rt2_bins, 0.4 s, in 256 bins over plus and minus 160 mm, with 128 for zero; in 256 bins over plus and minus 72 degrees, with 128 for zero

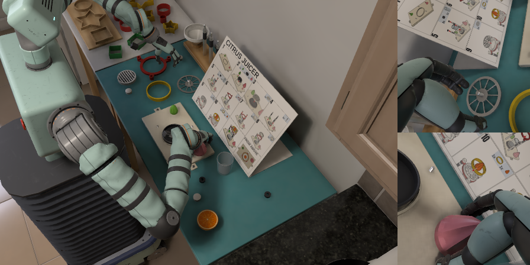R 408 -185 829, -3 1 -100, 94 34 -3, 69, tips 13 0 104, 17 78 106, 4 85 105. L 459 165 931, 0 0 -100, -77 64 0, 45, tips 12 -10 105, 18 -69 106, 3 -68 105. Base. Camera 33 -878 1999, 28 52 -81, 88 -48 -1

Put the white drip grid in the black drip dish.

0 127 118 173 128 128 132 47 128 128 128 128 128 128 128 122 129 91 161 110 128 128 134 0 128 141 127 128 115 127 128 114 128 128 128 128
